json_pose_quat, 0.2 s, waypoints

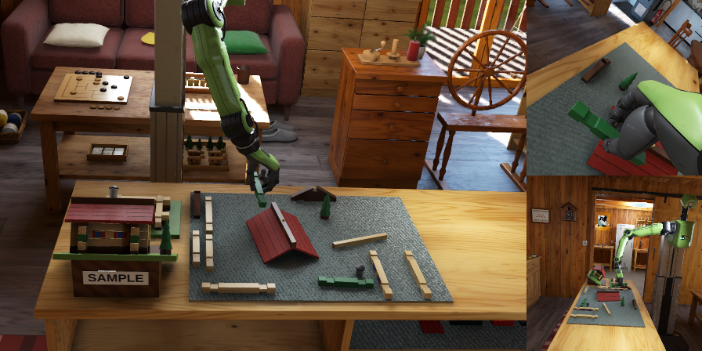R 161 -556 119, -12 -1 -99, 98 17 -12, 13, tips 15 32 124, 24 61 125, 6 61 125, -10 42 56. Base. Camera -35 -2123 1036, 11 87 -49, 99 -9 8
{"arm": {"position": [0.161, -0.556, 0.119], "rotation": [0.042, -0.644, -0.762, 0.045], "gripper": 0.013, "thumb": [0.015, 0.032, 0.124], "index": [0.024, 0.061, 0.125], "middle": [0.006, 0.061, 0.125], "ring": [-0.010, 0.042, 0.056]}, "base": [0.000, 0.000, 0.000]}

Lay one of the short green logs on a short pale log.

{"arm": {"position": [0.165, -0.556, 0.118], "rotation": [0.044, -0.644, -0.762, 0.047], "gripper": 0.000, "thumb": [0.016, 0.045, 0.121], "index": [0.023, 0.055, 0.123], "middle": [0.006, 0.055, 0.123], "ring": [-0.010, 0.042, 0.057]}, "base": [-0.013, 0.000, 0.000]}
